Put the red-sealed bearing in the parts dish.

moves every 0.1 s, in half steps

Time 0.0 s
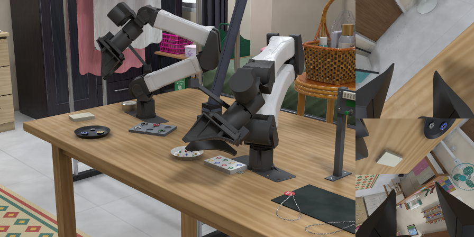C516 R434599736426564479504473404075 L500610584430563466509555583075

L500500500500500500461
L500502508496510493500
R498498500500498500500 L500506523487524483500
R494496500498496499500 L494506541477544473500
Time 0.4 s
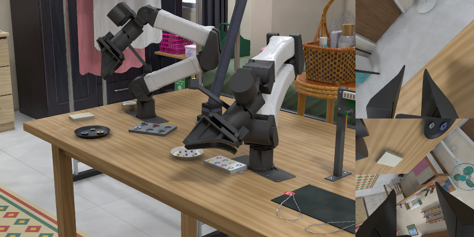C516 R434599736427565479504473404075 L500611585430564467514556582036

R487494499498494499500 L484504560467564467500
R479490499497490497500 L473498573452582467500
R474486496495486495500 L466500577442594467500
R467482494495484495500 L458498579435602471500
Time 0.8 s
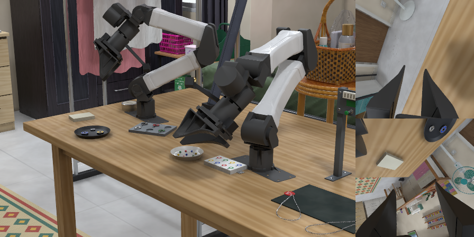C516 R432600736430568478503472404075 L495611596429568483549565558036

R465478492495482497500 L451494576428604477500
R461478491498480499500 L446492578426606484500
R459478492498478500500 L438492582424608493500
R457478492499480502500 L436496587425610498500
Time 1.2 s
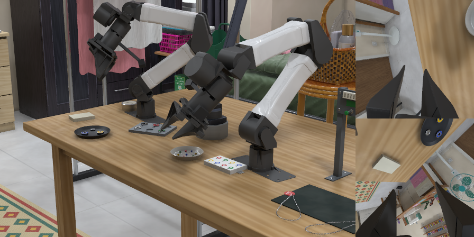C516 R428600736436571472507469405075 L487611612431573502573568505036

R454478491499480504500 L435500593427610504500
R456480491497480505500 L438506603430612508500
R458480490498482507500 L441506610433614513500
R461482493498484509500 L441508616436616516500
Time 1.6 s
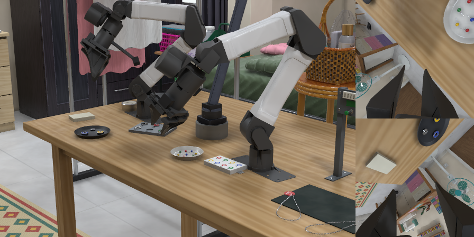C516 R424600735440573468511467406075 L481614630439577520560561448036

R467482494498486509500 L443512622437618520500
R472480495 L447514625440620524500
L455518631442622525500
L465522631446624524500
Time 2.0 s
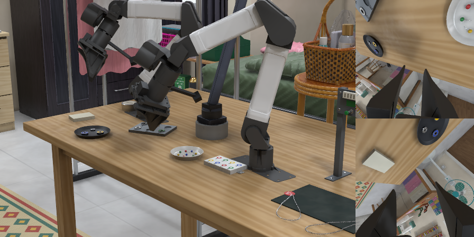C516 R423600734442573464514466407075 L476617651451581534515546412036

L477530628448624522500
L487536627450626521500
L498544629452626521500
L509550630452626523500
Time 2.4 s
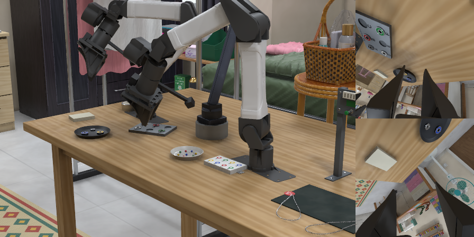C516 R422600734442573464514466407075 L474621673466584542458527413036

L517554630456624524500
L522548626463616526500
L524538618469604524500
L522526602477586522500
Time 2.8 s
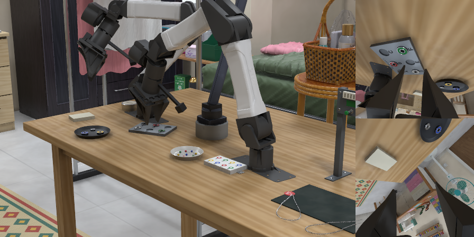C516 R422600734442573464514466407075 L477627694480587545417509445036

L517520589483572521500
L510512572490552517500
L506506554495536514500
L503504536498520509500
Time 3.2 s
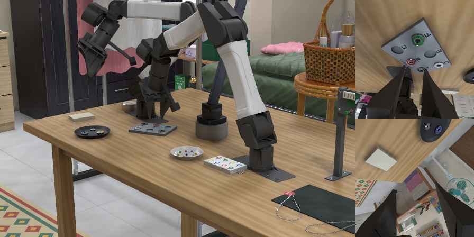C516 R422600734442573464514466407075 L479627706484586548405500468036

hold
L497504513
hold
L497506511499504502500
L494512518504504499500
L494524533513502493500
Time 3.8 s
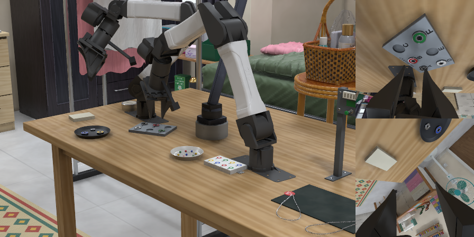C516 R422600734442573464515466407075 L480627707484586548405500469036

L492540535514502490500
L490554532514502488500
L488556524510502491500
L487548514
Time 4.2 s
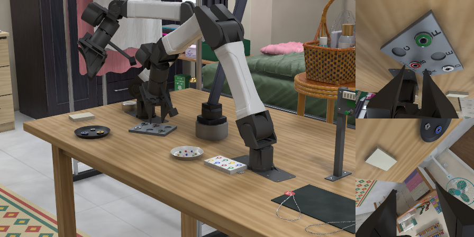C516 R422600734442573464515466407075 L479632710488585552404504471036

L489542507503500497500
L499538502501502498500
L504540499499502496500
L507540496497502495500
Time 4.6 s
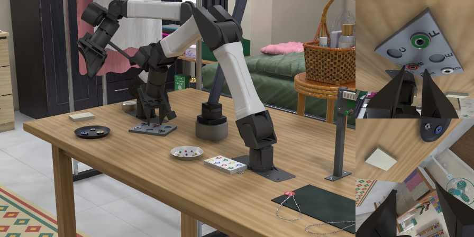C516 R422600734442573465515466407075 L478633711487584553405504471036

L507538494
hold
hold
L507538494495502495482
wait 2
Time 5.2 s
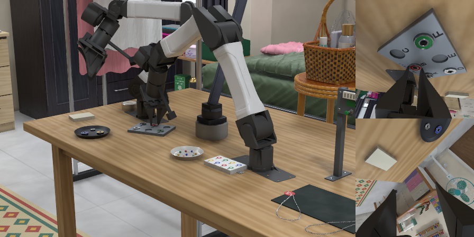C516 R422600734442573465515466407075 L478633711487584553404504471021

L504538493495500495500
L504528493497500497500
L500490494505500503495
L497454497511500510500
L498446499513500511500
L493442498511498510500
L482432486505488503500
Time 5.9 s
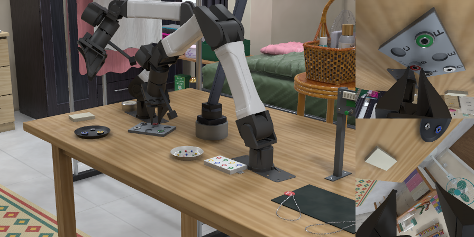C516 R422600734442573465515466407075 L478631710486583555404503471021

L468436471497478497500
L447456456488468493500
L425470447486462493500
L407488441485458491500
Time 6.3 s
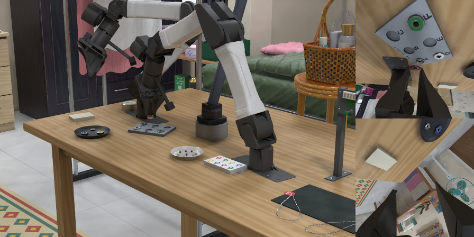C516 R422600734442573465515466407075 L472623708481582554407503462021

L399512435484458487500
L389528431486456485500
L385532428489456488500
L381530429492454492500
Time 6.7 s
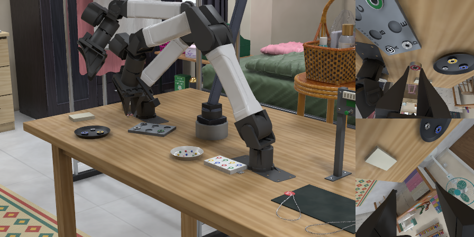C516 R422600734442573465515466407075 L455623700474584547416504446021

L380528434495454495500
L382526443498458500500
L389526454501462504500
L400522464504466507500
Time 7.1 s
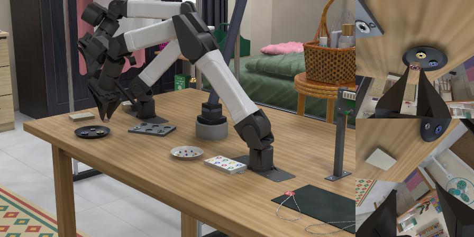C516 R422600734442573465515466407075 L438624692464583542428504431021

L413520475504472509500
L442530482501480506500
L465540486500486502500
L483540490500492498500
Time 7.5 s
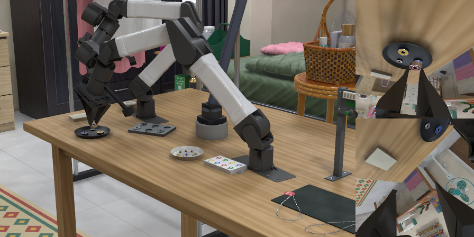C516 R422600734442573465515466407075 L430626688459582539435504424021

hold
hold
hold
L486536495502500500500
L482540501505504503500
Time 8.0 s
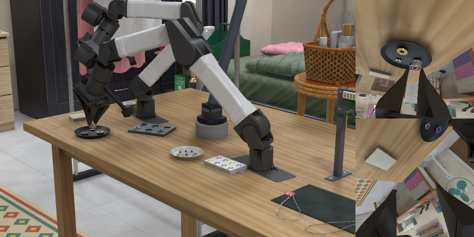C516 R422600734442573465515466407075 L430626688458582540435504424021

L481554499
L487568497504502501500
L496574499501502498500
L504572501500502494500
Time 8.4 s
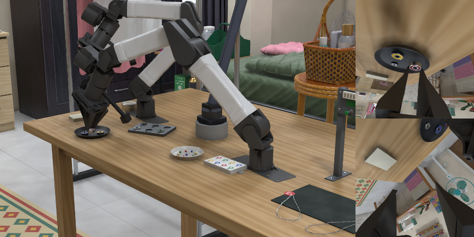C516 R422600734441573465515466407075 L428631688457581541435504424021

L508564500499502494500
L510554499499502494500
L508544500499502494500
hold
hold
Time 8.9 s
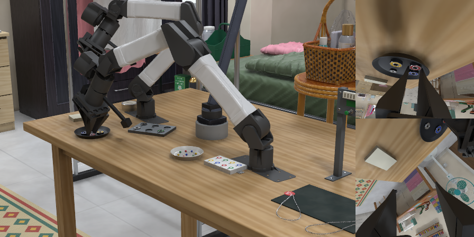C516 R422600734441573465515466407075 L429634688458581540435504424021

L508538498499502494510
L508538498499502494508
L508532498
L509496496499502496500
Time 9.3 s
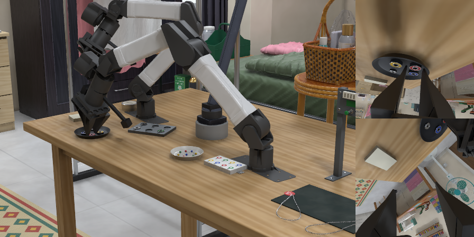C516 R422600734441573465515466407075 L429634688458581540435504424029

L511456493
L512432491500502498500
L516410490500502500500
L521388486502502501500
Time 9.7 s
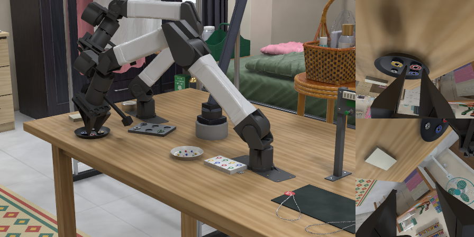C516 R422600734441573465515466407075 L430632687460583539435505424029

L528372480502504501500
L529358476505504503500
L525354475506504507500
L523366476506504509500
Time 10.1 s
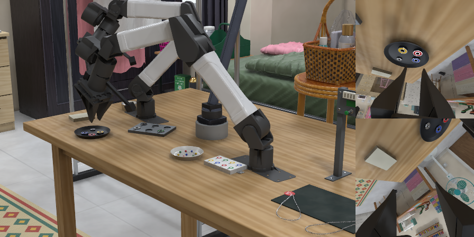C516 R422600734441573465515466407075 L433620685460583540435505424029

L523390476506502507500
L518416481506502507500
hold
L508452492
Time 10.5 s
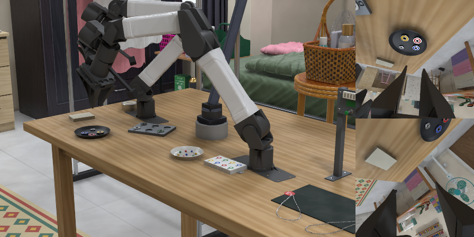C516 R422600734441573465515466407075 L434610682458581541435504424029

L507460494
hold
hold
hold
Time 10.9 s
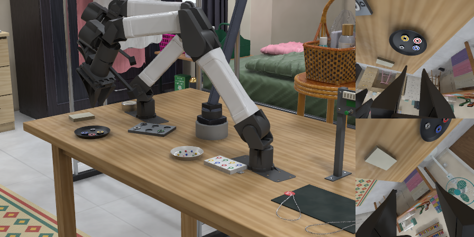C516 R422600734441573465515466407075 L435610682458581541435504424029

hold
hold
hold
hold
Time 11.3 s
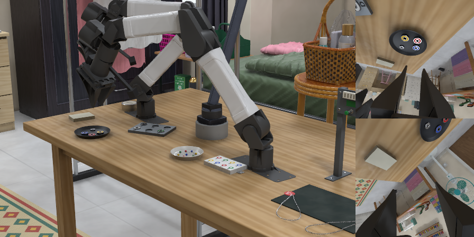C516 R422600734441573465515466407075 L435610682458581541435504424029

done
